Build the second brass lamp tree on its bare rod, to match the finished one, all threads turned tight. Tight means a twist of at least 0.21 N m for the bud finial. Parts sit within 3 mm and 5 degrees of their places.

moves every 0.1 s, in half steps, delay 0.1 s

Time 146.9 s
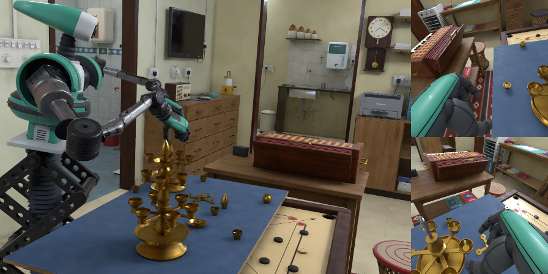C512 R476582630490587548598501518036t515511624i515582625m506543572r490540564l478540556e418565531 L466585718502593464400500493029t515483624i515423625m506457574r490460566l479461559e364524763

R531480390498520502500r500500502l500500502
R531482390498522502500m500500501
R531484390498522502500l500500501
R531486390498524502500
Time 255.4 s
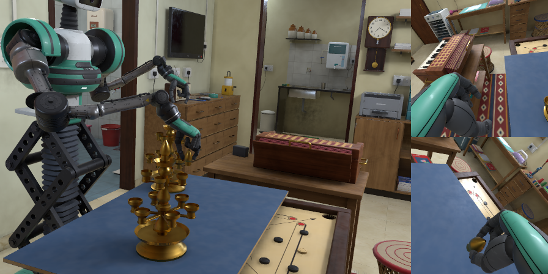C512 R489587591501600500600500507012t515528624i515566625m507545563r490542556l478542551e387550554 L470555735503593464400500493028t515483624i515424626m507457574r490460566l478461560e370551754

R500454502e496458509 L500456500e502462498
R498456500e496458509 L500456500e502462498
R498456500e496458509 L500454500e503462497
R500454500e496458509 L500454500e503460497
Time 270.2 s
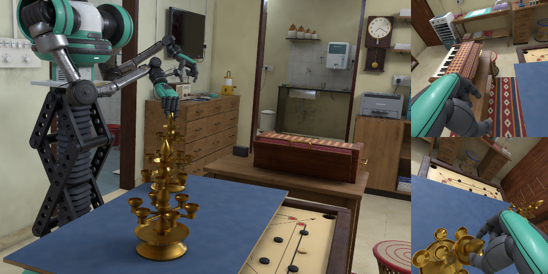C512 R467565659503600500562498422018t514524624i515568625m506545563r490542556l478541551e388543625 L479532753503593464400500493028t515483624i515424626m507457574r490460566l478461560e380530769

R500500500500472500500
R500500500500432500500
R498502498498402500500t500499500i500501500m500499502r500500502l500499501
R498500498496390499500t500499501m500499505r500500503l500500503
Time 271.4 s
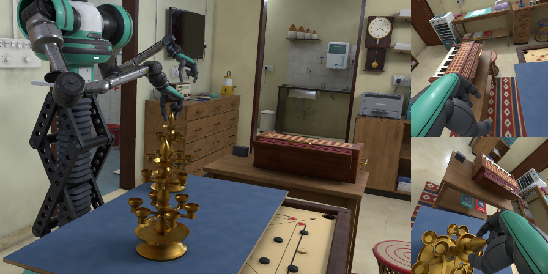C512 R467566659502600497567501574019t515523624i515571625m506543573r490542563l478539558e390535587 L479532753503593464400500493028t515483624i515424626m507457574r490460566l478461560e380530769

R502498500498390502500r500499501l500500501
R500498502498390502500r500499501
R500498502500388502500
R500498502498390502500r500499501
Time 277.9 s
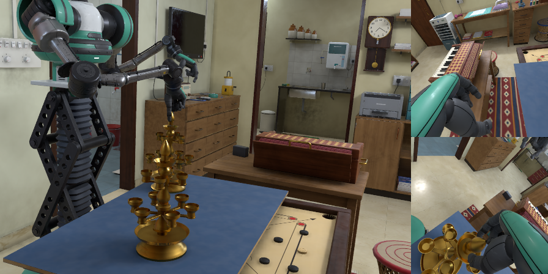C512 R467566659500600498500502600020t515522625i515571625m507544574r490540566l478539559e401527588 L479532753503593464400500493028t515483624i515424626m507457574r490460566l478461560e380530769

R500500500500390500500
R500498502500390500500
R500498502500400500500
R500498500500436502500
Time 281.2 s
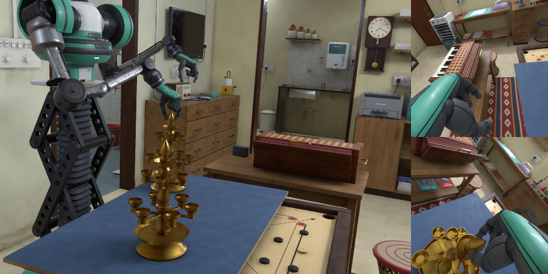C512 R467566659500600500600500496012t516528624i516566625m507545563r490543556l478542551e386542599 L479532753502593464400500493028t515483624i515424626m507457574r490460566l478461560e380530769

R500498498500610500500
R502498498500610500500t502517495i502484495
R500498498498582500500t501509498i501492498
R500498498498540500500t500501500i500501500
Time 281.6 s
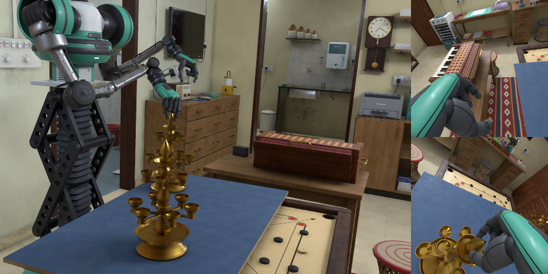C512 R467566659501600501570500429012t516528624i516566625m507545563r490543556l478542551e387543620 L479532753502593464400500493028t515483624i515424626m507457574r490460566l478461560e380530769

Rt500499500
Rt501499500i500502500
R500498498500500500500t501499500i500502500
R500500500i500503500
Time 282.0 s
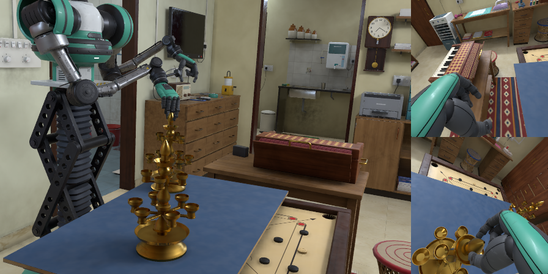C512 R467566659501600500563499422016t516525624i516568625m507545563r490543556l478542551e389542625 L479532753503593464400500493028t515483624i515424626m507457574r490460566l478461560e380530769

Rt500500499i500501500
hold
R500500500500474500500
R500500500500432502500
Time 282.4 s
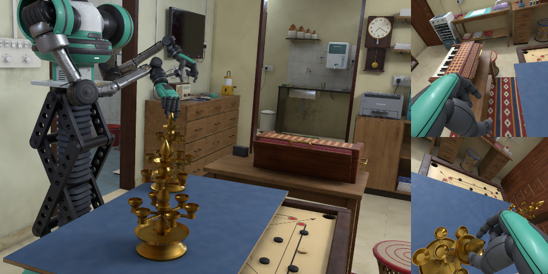C512 R467566659501600500564499423018t516524624i516569625m507545563r490543556l478542551e389542625 L479532753502593464400500493028t515483624i515424626m507457574r490460566l478461560e380530769

R498500498500402502500t500499500m500499503r500499502l500499501
R498498498500390500500m500499504l501499502
R498498498500388500500t499499500i499501500m500499505l501498503
R500498500500388500500t499499501m500500506r500499505l501499505
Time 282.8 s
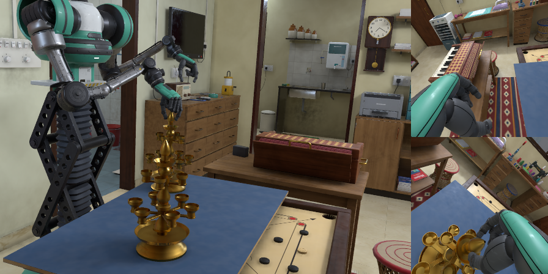C512 R467566659500600500598500479018t516524624i516569625m507544566r490542557l478541552e385544611 L479532753502593464400500493028t515483624i515424626m507457574r490460566l478461560e380530769

R500498502500390500500i499502500m499500506r500499504
R500498502500390500500m499500505
R500498500502390500500r500500502l500500502
R500498498502390502500m500500502r500500502
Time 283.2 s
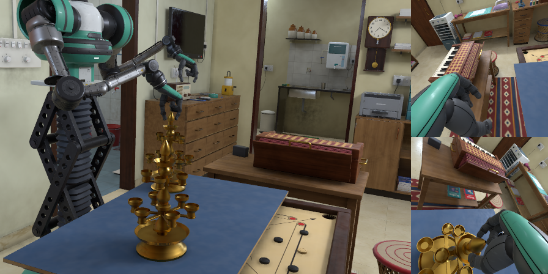C512 R467566659500600497585502553019t515523625i515571625m506543573r490541562l479540557e386540594 L479532753503593464400500493028t515483624i515424626m507457574r490460566l478461560e380530769

R500498498502390502500l500500502
R500498498502390502500r500500502
R502498500502390502500r500500502
R502498502500388500500
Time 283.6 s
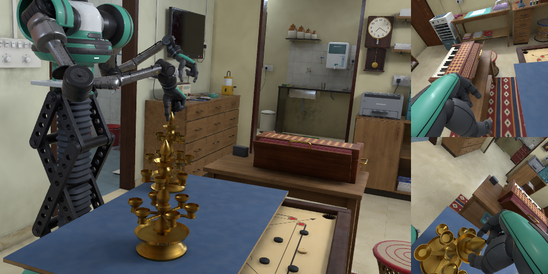C512 R467566658500600497525503597020t515523625i515572625m506543574r490541564l478540559e396531587 L479532753503593464400500493028t515483624i515424626m507457574r490460566l478461560e380530769

R500498502500388500500r500500502l500499501
R500498502500390502500
R500498500500390502500
R500498500500390502500
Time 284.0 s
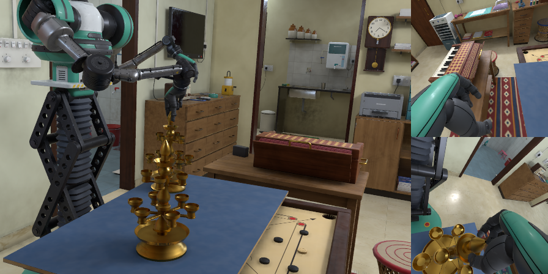C512 R467566659502600497451503587020t515523625i515572625m506543574r490541566l478539560e410521596 L479532753503593464400500493028t515483624i515424626m507457574r490460566l478461560e380530769

R500498500500416502500
R500496500498458502500
R498498500498488502500
hold
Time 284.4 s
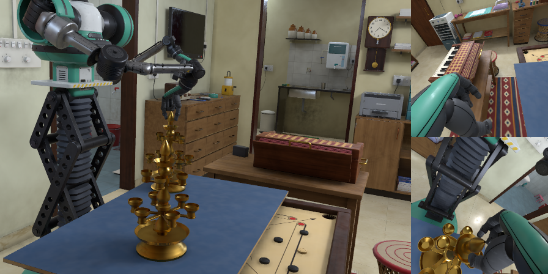C512 R467565659502600498416503555020t515523625i515572625m506543574r490541566l478539560e419513607 L479533753502593464400500493028t515483624i515424626m507457574r490460566l478461560e380530769

hold
Rt500504500i500497500
Rt500506500i500496500
Ri500496500
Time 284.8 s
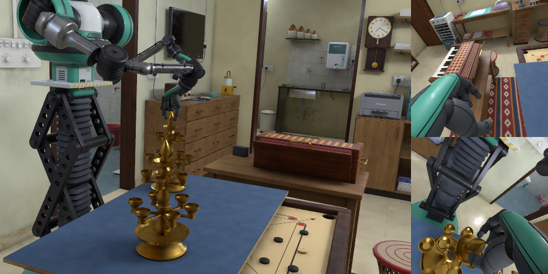C512 R467566659502600498416502555017t515524625i515570625m506543574r490541566l478539560e419513608 L479532753502593464400500493028t515483624i515424626m507457574r490460566l478461560e380530769

Ri500496500
Rt500504499
Rt500512496i501489497m500500498r500500498l501501498
Rt501520494i502482495m500500497r500500497
Ri503483494m500500497l501501497
R500498500500510500500t502520494i503482494m500500497r500500497
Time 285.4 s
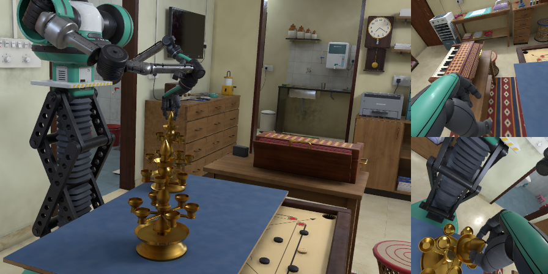C512 R467566659502600498416502555012t515528624i515567625m506543572r490541565l479539558e419513608 L479532753502593464400500493028t515483624i515424626m507457574r490460566l478461560e380530769

R500500500500546498500m500500497r500500497l500500498
R498500500502584498500i502483495m500500497l500500498
R498498500503606497500m500500497r499500497l500500498
R498498500502610498500
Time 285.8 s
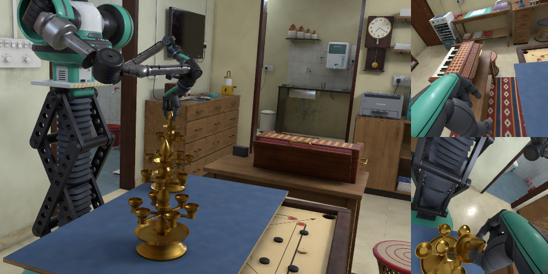C512 R467566659502600497436503576011t515528624i516566625m506543569r491541561l479540556e415517602 L479532753502593464400500493028t515483624i515424626m507457574r490460566l478461560e380530769

R500500500502610498500t502519494m500500497r500500497l500501498
R500500500504610499500t502518495i502484495m500500497r500501497l500501498
R500500500503610497500t502517495l500501498
R500500500503610497500m500501498l500501498
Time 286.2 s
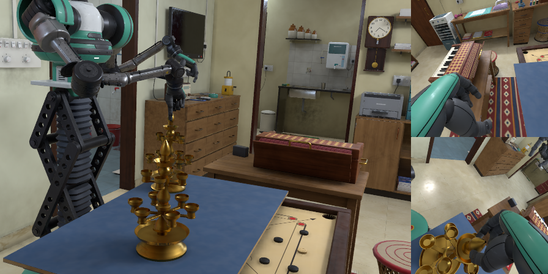C512 R467566659501600497507503600011t515529624i516567625m506544565r490541558l478541553e401528589 L479532753502593464400500493028t515483624i515424626m507457574r490460566l478461560e380530769

R500500500502610498500t502516495i502485495r500501499
R500500500502610498500i502485496
R502500500502610498500m500501499r500501499
R502498500502610498500t502516495i502483495r500501499
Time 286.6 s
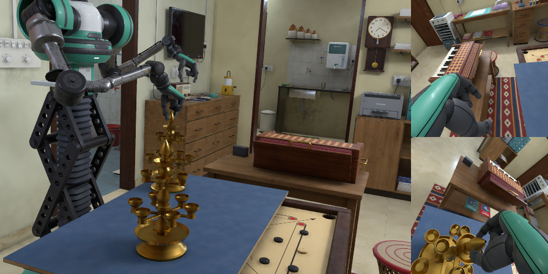C512 R467566659501600498574501567011t515529624i516567625m506544563r490542557l478542551e389536588 L479532753502593464400500493028t515483624i515424626m507457574r490460566l478461560e380530769

R502498498500612498500t502517495
R502498498500612498500
R502498498500612498500
R502498498500610498500
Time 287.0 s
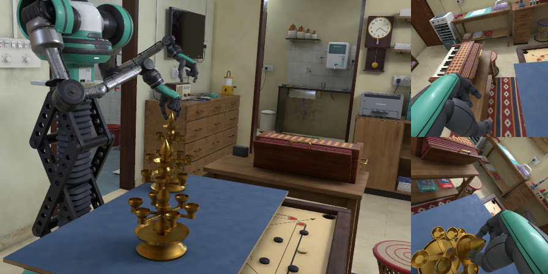C512 R467566659501600499600499497012t516529624i516567625m506545563r490543556l478542551e384543602 L479532753503593464400500493028t515483624i515424626m507457574r490460566l478461560e380530769

R502498498500610500500
R503498497500602500500t500512497i501489497
R500498498498564500500t500504499i500497499
R500498498498526500500t501500500i500501500
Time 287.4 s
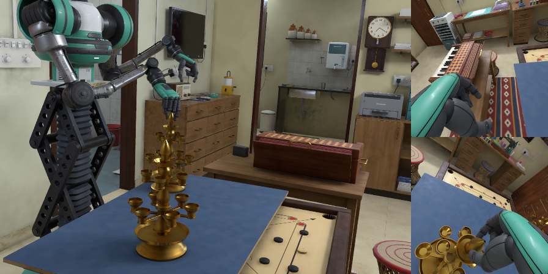C512 R467566659502600500571499429013t516528624i515566625m506545563r490543556l478542551e387544623 L479532753503593464400500493028t515483624i515424626m507457574r490460566l478461560e380530769

Rt501499500i500502500
R498500498t501499500i500503500
Rt500499499i500503500
Rt500499499
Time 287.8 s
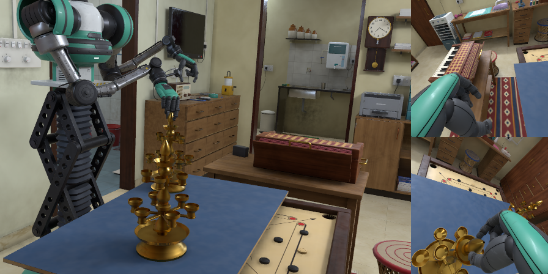C512 R467565659503600499562498422017t516525625i515568625m506545563r490543556l478542551e388543627 L479532753503593464400500493028t515483624i515424626m507457574r490460566l478461560e380530769

hold
R500500500500490502500
R500500500500452502500t500499500m500499504r500498502l500499501e494508452
R500500500498414502500m500499506r500498506l500499503
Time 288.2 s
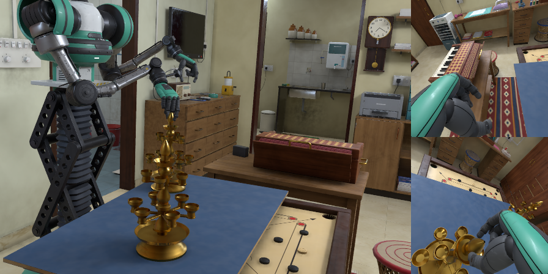C512 R467566659502600499564498423019t516524624i515570625m506545563r490543556l478542551e387543626 L479532753502593464400500493028t515483624i515424626m507457574r490460566l478461560e380530769

R498500498498394502500t499499500r500500505
R498500500500390502500m500500506r500499503l501499506e483498396
R498498500500390502500m500500506r500500502l501499505
R498498500500390502500m500500502
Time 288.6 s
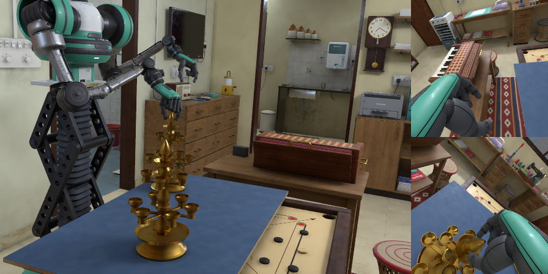C512 R467566659501600498598499478019t515523624i515570625m506544569r490541561l478540555e385544608 L479532753503593464400500493028t515483624i515424626m507457574r490460566l478461560e380530769

R500498500500390502500m500500502r500500502l500499502
R500498500500390502500m500500502r500500502
R500498500500390502500m500500502
R500498500500390502500r500500502
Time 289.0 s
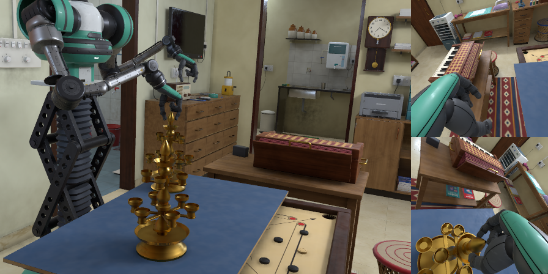C512 R467566659500600496586502552019t515523624i515571625m506544573r490541563l478539559e387538592 L479532753503593464400500493028t515483624i515424626m507457574r490460566l478461560e380530769

R500498500500390502500
R500498500500390502500r500500502
R500498500500390502500
R500498500500390502500
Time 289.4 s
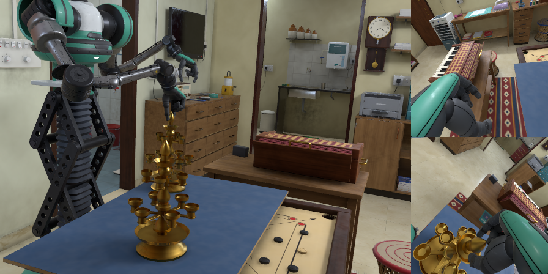C512 R467566659502600495526504596019t515523624i515571625m506544574r490541565l478539559e398529587 L479532753503593464400500493028t515483624i515424626m507457574r490460566l478461560e380530769

R500498500500390502500
R500498502499390504500
R500498502497390503500
R500498502497398503500
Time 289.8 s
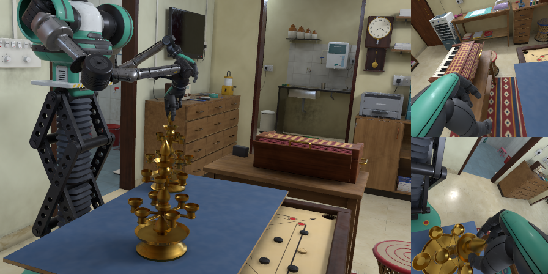C512 R467566659504600497452505588019t515523624i515571625m506544574r490541566l478539559e411520596 L479532753503593464400500493028t515483624i515424626m507457574r490460566l478461560e380530769

R500498500500436502500
R500498500500474502500
hold
hold
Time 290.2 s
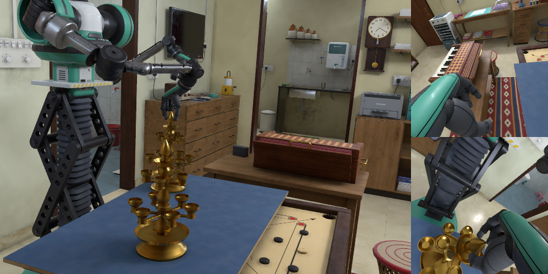C512 R467566659503600498417504556019t515523624i515571625m506544574r490541566l478539559e419513606 L479533753502593464400500493028t515483624i515424626m507457574r490460566l478461560e380530769

hold
R500500500500504500500
R500502500500508500500
R500502498502506502500
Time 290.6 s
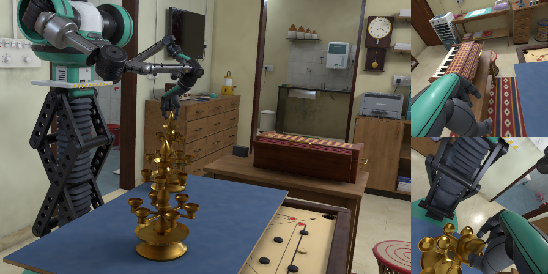C512 R467566659503600498417504556019t515523624i515571625m506544574r490541566l478539559e419513606 L479532753502593464400500493028t515483624i515424626m507457574r490460566l478461560e380530769

R502500498503504505500t500499500i500501500
R502500498505500505500t500503500i500496500
hold
R500500500
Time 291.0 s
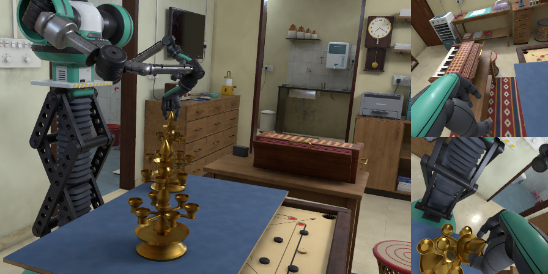C512 R467566659501600500419501559019t515523624i515571625m506544574r490541566l478539559e419513607 L479532753503593464400500493028t515483624i515424626m507457574r490460566l478461560e380530769

Rt500503501i500501500
hold
Rt500503500
Rt500506498i500492498m500500499r500500499
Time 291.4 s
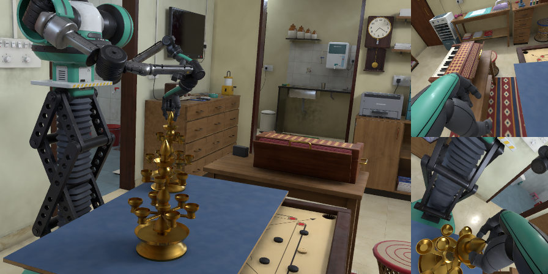C512 R467566659501600500419500559015t515526625i515569625m506544574r490541566l478539559e419513607 L479532753502593464400500493028t515483624i515424626m507457574r490460566l478461560e380530769

Rt501514496i502484496m500500497r500500497l501501498
Rt502519494i503479494
R498498500500502500500m500500497r500500497l501501497
R500498500500528500500t502520494i503480494m500500497r500500497
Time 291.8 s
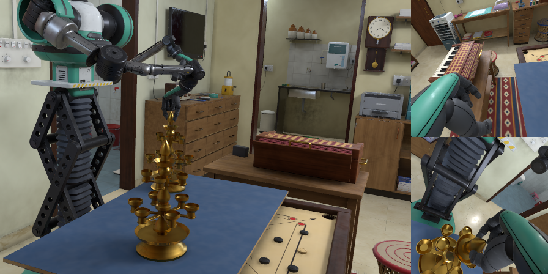C512 R467566659500600500419500559012t515528624i516566625m507544571r490541564l479540557e419513607 L479532753502593464400500493028t515483624i515424626m507457574r490460566l478461560e380530769

R500500498500568500500i502481494m500500497l500500498
R498500498500598500500m500500497r499500497l500500498
R498500498502608500500m500500497l500500498
R500498500502610500500t502519494m500500497r500500497l500501498
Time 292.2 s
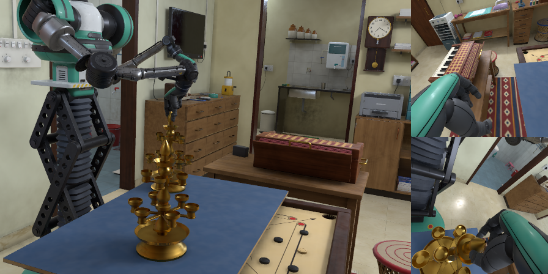C512 R467566659500600499456501590012t515528624i515566625m507544567r490541560l479540555e413519598 L479532753502593464400500493028t515483624i515424626m507457574r490460566l478461560e380530769

R500500500500610500500t502517495i503482495m500500497r500501497l500501498
R500500500500610500500t502516495i503483495m500500497l500501498
R500500498502608500500i503484495m500501498r500501498l500501498
R500500498502608498500t502515495i502484495r500501499
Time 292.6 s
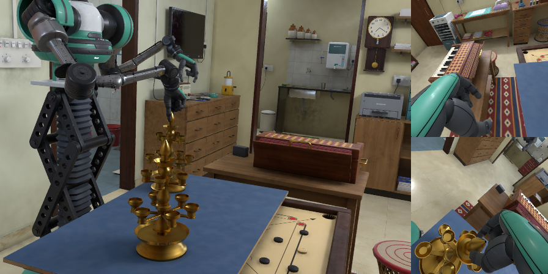C512 R467566659500600499531501595012t515528624i516566625m507544564r490541557l478541552e398529587 L479532753502593464400500493028t515483624i515424626m507457574r490460566l478461560e380530769

R500500500500610500500t502515496m500501499r500501499
R500500500500610500500
R502498500500610500500i502483495r499501499
R502500498500610500500
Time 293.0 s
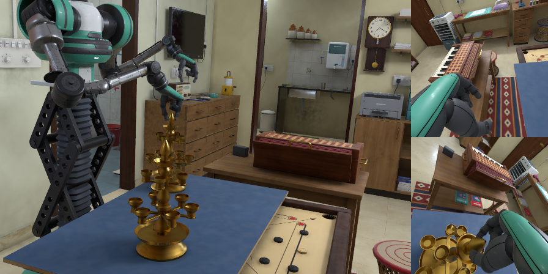C512 R467566659500600500588500548012t516528624i515567625m507545563r490542556l478542551e388536588 L479532753502593464400500493028t515483624i515424626m507457574r490460566l478461560e380530769

R502498498500610500500
R500498498500610502500
R500500498498610502500t500515496i502485496
R500498498498610502500
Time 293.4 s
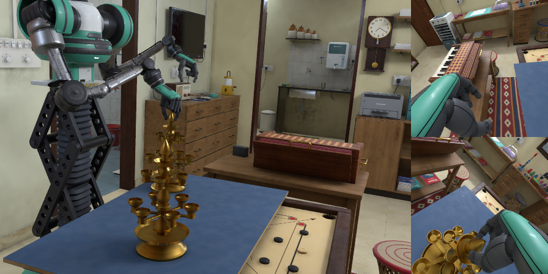C512 R467566659500600502597501474013t516528624i515566625m507545562r489543556l478542551e385543605 L479532753503593464400500493028t515483624i515424626m507457574r490460566l478461560e380530769

R500498498500610500500t500514496i502487496
R500498498500584500500t500507498i501494498e525486577
R500498498498542500500t501500500i500501500
Rt501499500
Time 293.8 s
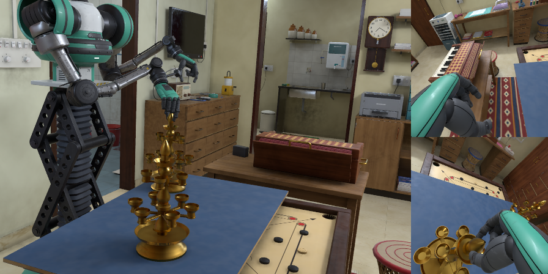C512 R467566659501600501561501421014t515526624i516566625m507545562r489543556l478542551e389542624 L479533753502593464400500493028t515483624i515424626m507457574r490460566l478461560e380530769

R498498498500500500500t501499500i500502500
Rt501499500i500502500
R500500500t501498500i500503500
Rt500498500i500502500
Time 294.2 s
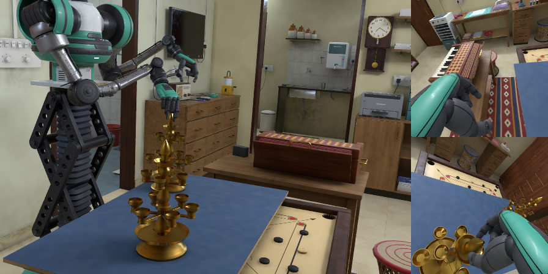C512 R467566659501600501560500420017t516524625i516568625m507545562r489543556l478542551e390542625 L479532753503593464400500493028t515483624i515424626m507457574r490460566l478461560e380530769

Rt500499500
R500500500500474500500t499499500m500499504r500500503l501498502
R500500500500432500500i499501500m500498507r500499504l501497503
R498500498500402500500t499500500m500499508r500498507l501498506e479510404
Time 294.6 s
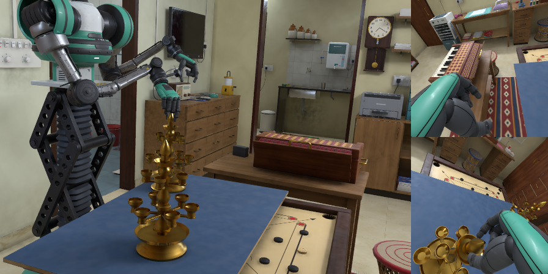C512 R467566659500600501569500427019t516522625i516570625m507545564r490542557l478541552e389542624 L479532753502593464400500493028t515483624i515424626m507457574r490460566l478461560e380530769

R498498498500392500500m500499507l500499504
R498500500500390500500m500500502r500501503
R500500500500390500500m500500502r500500502l500500502
R500500502502390500500m499500502r500500502e503472407
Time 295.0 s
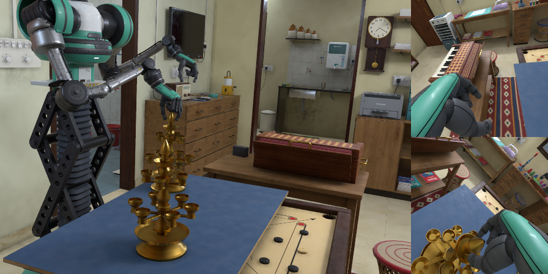C512 R467566659499600500600501493019t515522625i515571625m507543572r490541563l478539557e386543605 L479532753503593464400500493028t515483624i515424626m507457574r490460566l478461560e380530769

R500498500502390500500l501500502
R500498498502390500500l501500502
R500498498502392500500r500499501
R500498500502392500500
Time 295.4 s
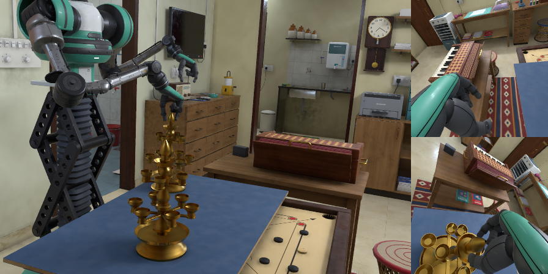C512 R467566659499600498577502564019t515522625i515571625m506543573r490541565l479539559e389536589 L479532753503593464400500493028t515483624i515424626m507457574r490460566l478461560e380530769

R500498500502390500500m500501501
R502498500502390500500e560462517
R502498500502390500500
R500496502502390500500
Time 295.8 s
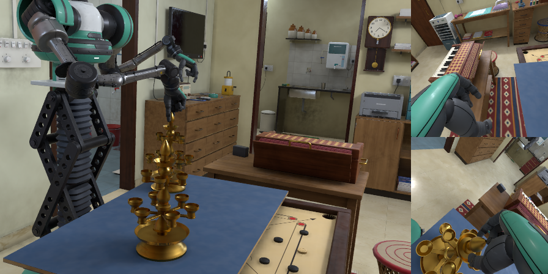C512 R467566659500600498512502599020t515522625i515571625m506543574r490540566l479539560e399528587 L479532753503593464400500493028t515483624i515424626m507457574r490460566l478461560e380530769

R500498500500390500500
R500498500500392502500
R500498500498392502500
R500498502500418502500
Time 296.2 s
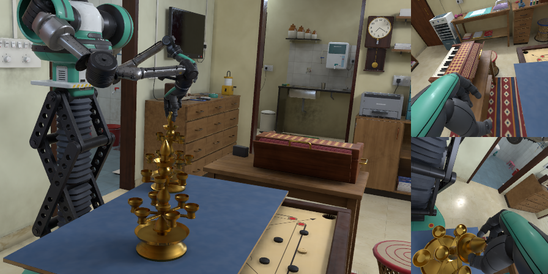C512 R467566659501600498440502580020t515522625i515571625m506544574r490540566l479539560e413519598 L479532753503593464400500493028t515483624i515424626m507457574r490460566l478461560e380530769

R500498500500458500500
hold
hold
hold
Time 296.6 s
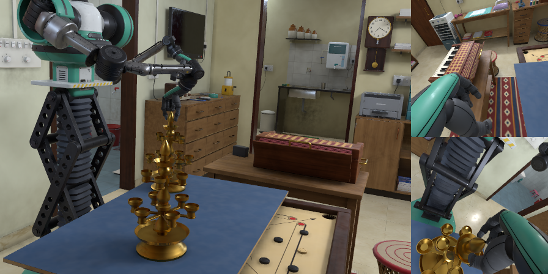C512 R467566659502600499420502560020t515522625i515571625m506544574r490540566l479539560e418513606 L479532753502593464400500493028t515483624i515424626m507457574r490460566l478461560e380530769

Rt500504500i500498500
R500500502t500506500i500496500
hold
Ri500496500
